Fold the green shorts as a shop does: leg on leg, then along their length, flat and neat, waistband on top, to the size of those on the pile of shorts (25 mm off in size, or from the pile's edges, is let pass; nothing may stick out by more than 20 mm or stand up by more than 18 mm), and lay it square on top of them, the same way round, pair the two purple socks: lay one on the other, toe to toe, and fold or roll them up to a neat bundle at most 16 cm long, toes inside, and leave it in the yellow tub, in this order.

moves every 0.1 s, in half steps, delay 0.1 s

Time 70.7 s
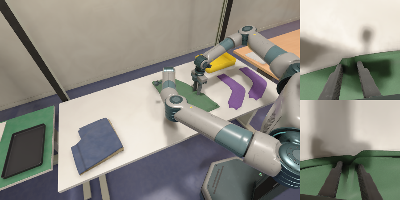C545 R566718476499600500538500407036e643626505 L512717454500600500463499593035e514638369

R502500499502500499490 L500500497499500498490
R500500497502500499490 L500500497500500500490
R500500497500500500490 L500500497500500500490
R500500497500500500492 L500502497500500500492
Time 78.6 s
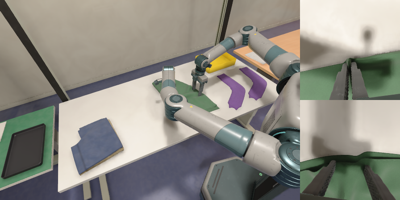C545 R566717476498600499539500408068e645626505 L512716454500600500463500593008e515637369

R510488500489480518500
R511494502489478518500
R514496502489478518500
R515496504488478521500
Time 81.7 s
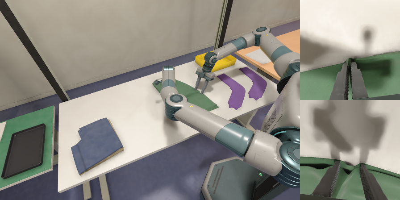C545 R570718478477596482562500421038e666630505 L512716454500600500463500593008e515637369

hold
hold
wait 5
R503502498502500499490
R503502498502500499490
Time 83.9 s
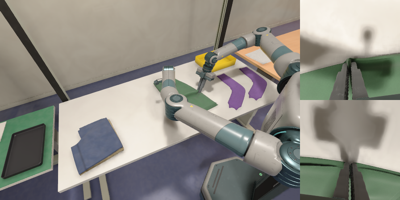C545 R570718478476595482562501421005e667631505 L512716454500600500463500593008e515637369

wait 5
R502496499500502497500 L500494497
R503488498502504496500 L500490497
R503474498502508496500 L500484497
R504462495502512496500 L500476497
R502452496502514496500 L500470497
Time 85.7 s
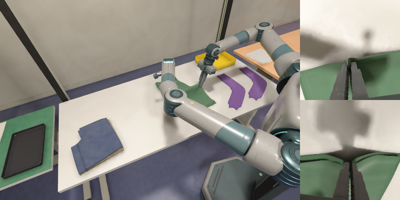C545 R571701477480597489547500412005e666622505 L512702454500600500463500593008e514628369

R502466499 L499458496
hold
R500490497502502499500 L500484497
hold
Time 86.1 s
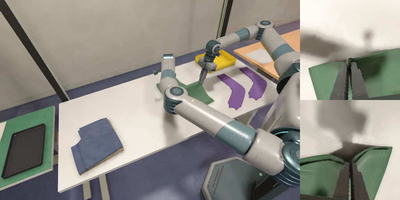C545 R571695478481598491543500410005e666620505 L512695454500600500463500593008e514624369

R500496497
hold
hold
R500494497 L502494496
R500488497500502500500 L500490497
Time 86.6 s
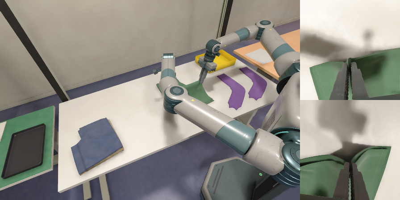C545 R571695478481598491543500410005e665620505 L512695454500600500463500593008e514624369

R500480497 L500482497
R502474496 L500474497
R503466498502502499500 L502466496
R503460498 L502458496
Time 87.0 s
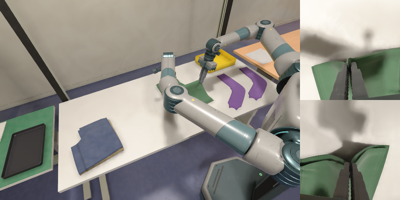C545 R570693478481598491542500409005e665619505 L512693455500600500463500593008e514623369

R502450499500504497500 L501450494
R500442497500504497500 L499442496
R500432497500504497500 L499434496
R502426496502504496500 L500426497
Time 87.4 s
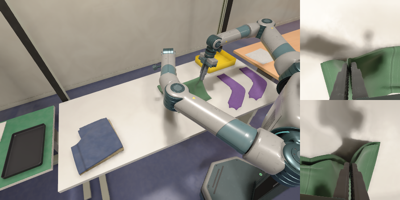C545 R571686478482598492541500409005e665617505 L512686454500600500463500593008e514619368

R502418496502504496500e489462496 L502416496
R502410496502506496500 L502410496
R502402499502504496500 L502402496501498502500
R502396499503502498500 L502396496
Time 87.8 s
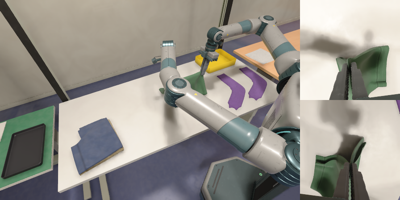C545 R571674478483598493539500408005e664612504 L512674454500600500463500593008e516612369

R500394500503498498500 L504394495
R497400500503496498500 L501400492503496500500
R491422502506490498500e478462491 L498422484504490502500
R482446499507484500500 L492446473508482504500
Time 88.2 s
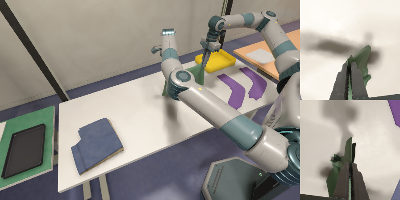C545 R570658478484599494539501408005e662605503 L512658454500600501462499592008e518603369

R462468499510476503500 L482468453508476504500
R442480496511472504500 L473478438509470506500
R431484494509468506500 L469484428508468504500
R427486492509468506500 L469488426508466504500
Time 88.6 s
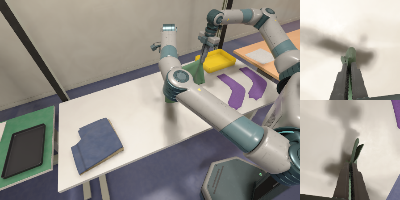C545 R564651478484599497550506414005e654600502 L509651448496600505450494586008e511598358

R427486492509468506500 L473488428509468506500
R430486493510468507500 L477486432508468507500
R430484490510468507500 L480484433508468507500
R430484487509466508500e442492489 L481484434508466507500
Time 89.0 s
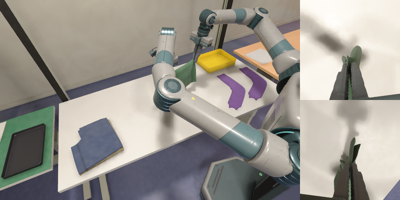C545 R554649478482598498563510423005e647599501 L505649438492599509437488577008e505597348

R429486486509466508500e443490488 L482486436508466507500
R428486484507466510500 L482488436508466507500
R427488482507468510500 L483488438506466508500
R427488480507468510500 L486488438506466508500
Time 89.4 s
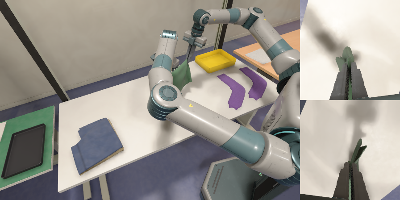C545 R542647476478598499576516437005e638597499 L502647428487598511425483563008e501594337

R424490479507468510500 L487490440504466509500
R425492476507466510500 L487494440504466509500
R425496474507466510500 L489496438504468509500
R424496472506466511500 L489496438504468509500
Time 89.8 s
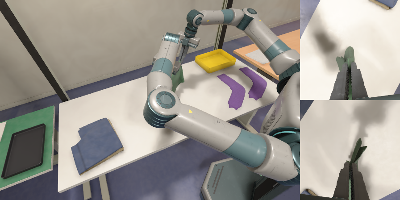C545 R529646473474596498586522454005e626598496 L499646418479597511414476546007e498591326

R424496469506468511500 L490496440504468509500
R425496466504468512500 L491496442504466509500
R425496464504468512500 L492498443503466510500
R424496462504468512500e441508474 L495498444503466510500
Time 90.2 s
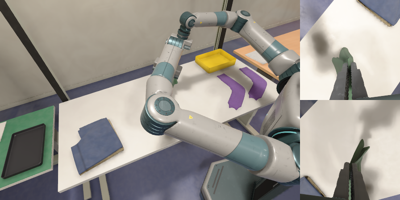C545 R518646469470595496591527468005e619599494 L497646410473596510410471532007e497590321

R424498459504468512500e440508473 L495498444502466509500e502484473
R425496456504466512500 L496498445502466509500
R425496454504466512500 L496496445500466510500
R426496451501466512500 L496496445500466510500
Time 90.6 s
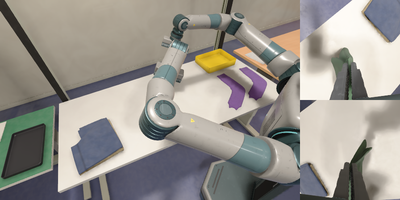C545 R506646464466593491593533486005e610600490 L496646402467594505407466514007e497587316

R424498449501468512500 L498496447500466510500
R425498446500468513500 L499498448500468510500
R425496444500468513500 L499498448498468511500
R427498442500468513500 L500498450498468511500e511474492
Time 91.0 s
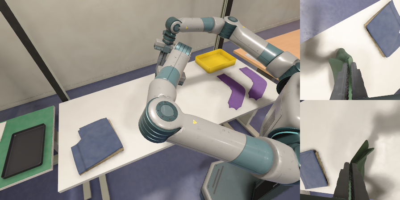C545 R492646455462591484592539505005e598603483 L495646393460592498408460495007e498585312

R427496440500468513500 L498496451498466511500e518462494
R429498438500468513500 L498496451498466511500e519460496
R430498437500468513500 L500496453497466510500e516470501
R432496436498468511500 L499496456497468510500e517470502
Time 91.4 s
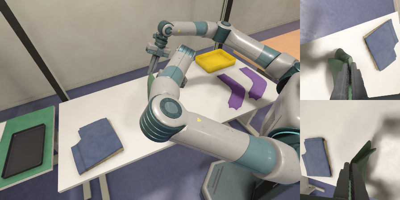C545 R481646447460589478588544519005e590605478 L494646386456590491413455481007e500580311

R436498438498470511500 L499498458496470508500e522464506
R442498439497472510500 L498496464496472508500e520468507
R449496446497476510500 L498496467496474508500
R454496449496478508500 L500496470496476508500
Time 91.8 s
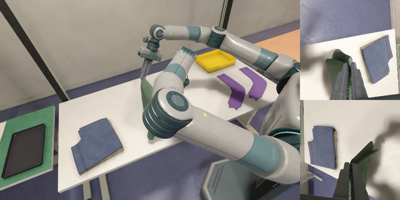C545 R470646437460587470581549533005e580607469 L494646379454587482419451468007e503574310

R462498456498480507500 L499498476498478507500e509488508
R466498461498482507500 L499498478498482507500e512484509
R473498468499486508500 L500496483498486504500e514480509
R480496473499488506500 L502496486498488504500e514480509
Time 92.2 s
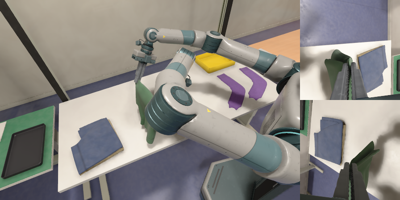C545 R463646430461585464575552541005e573609460 L493646375454585475426447459007e505572311

R486496478499492506500 L503496490e512486509
R491496484500494503500 L502498493500492503500
hold
R499496496
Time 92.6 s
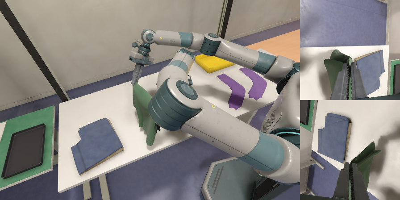C545 R460646426461583461571554545005e570610455 L493646373454584472429446456007e507569312

hold
hold
hold
hold
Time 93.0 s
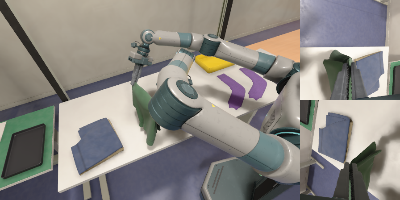C545 R459646426461583461571554545005e569610454 L493646373454584471429446455007e507569312

hold
hold
R507498502 L506496501
hold
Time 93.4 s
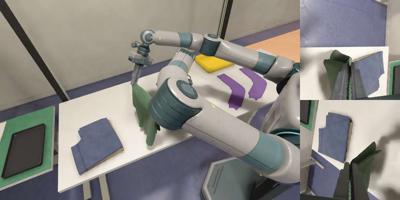C545 R459646426461583461571554545005e569610454 L493646373454584471429446455007e507569312

hold
hold
hold
hold
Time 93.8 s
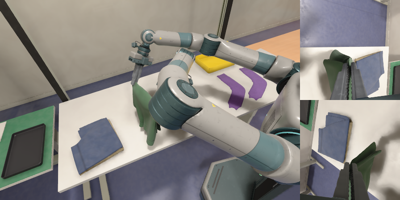C545 R460646426461583461571554545005e569610455 L493646373454584471429446455007e507568312

hold
hold
R504496499
hold
hold
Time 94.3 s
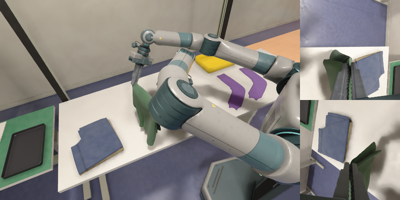C545 R460646426461583461571554545005e569610455 L493646373454584471429446455007e507568312

hold
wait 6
B503504500
B507510500
B512516500
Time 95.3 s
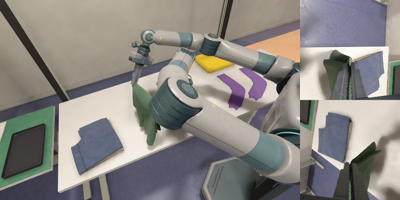C545 R459646426461583461571555545005e567610454 L493646373454584471430445455007e505568311

R496502495500498500500 B516523500
B521529500
L499498496500500500500 B526535500
B530540501
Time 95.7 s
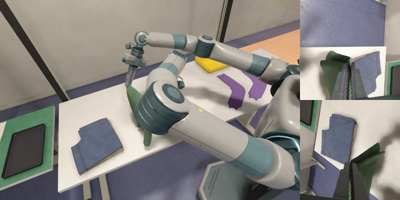C545 R449646422461583461571555545005e558610450 L483646369454584471429446455007e496569308

B533545500
L500498497 B535549500
B538553500
B540556501
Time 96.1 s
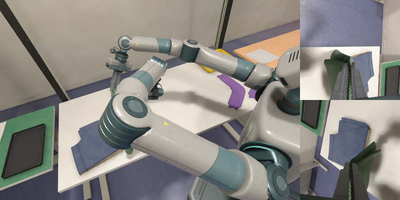C545 R428646414461583460571555545005e537610442 L461646361454584471429446455007e475569300

B542558501
B543559501
B544560500
B544560500
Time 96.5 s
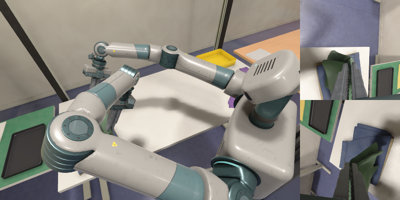C545 R397646401461583460570554546005e502610428 L430646348454584471429446455007e441568286

B544559500
B542558500
R506496501 B540556500
B538553501
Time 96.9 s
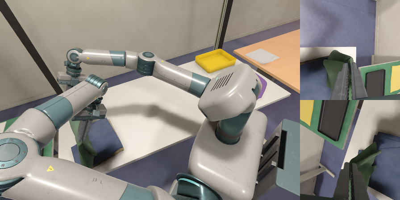C545 R371646391461583460570554546005e481610420 L405646338454584471429446455007e419568277

B536548501
B532544500
B529540500
B525535500
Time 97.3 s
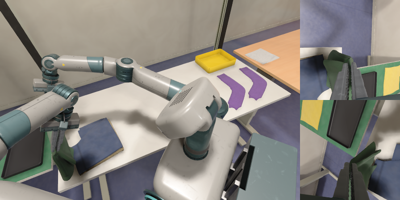C545 R345646380461583461571554546005e453610409 L379646328454584471429446455007e391568266

B521528500
B516522500
B511516501
B507509500
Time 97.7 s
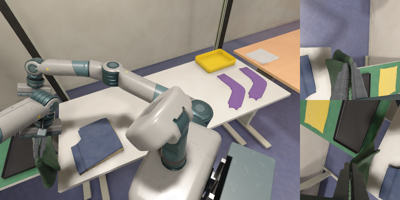C545 R333646375462583461570554546005e443610405 L367646323454584471429446454007e382568262

hold
hold
hold
hold
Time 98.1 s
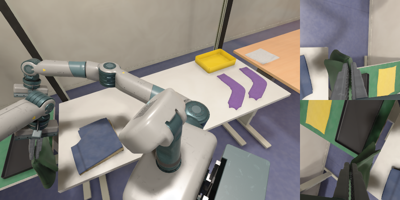C545 R331646375461583460570554546005e440610404 L364646322454584471429446455007e379568261

hold
hold
hold
hold
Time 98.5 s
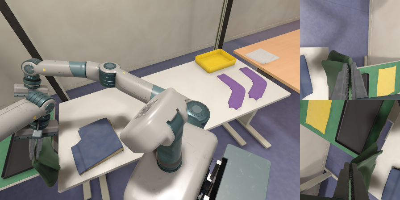C545 R331646375461583460570554546005e440610404 L364646322454584471429446455007e379568261

hold
hold
R504498499
hold
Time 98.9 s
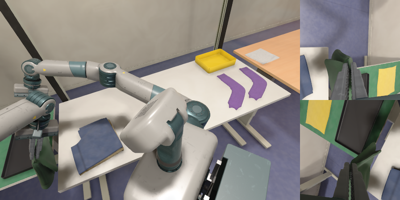C545 R331646375461583460570554546005e440610404 L364646322454584471429446455007e379568261

hold
hold
hold
hold
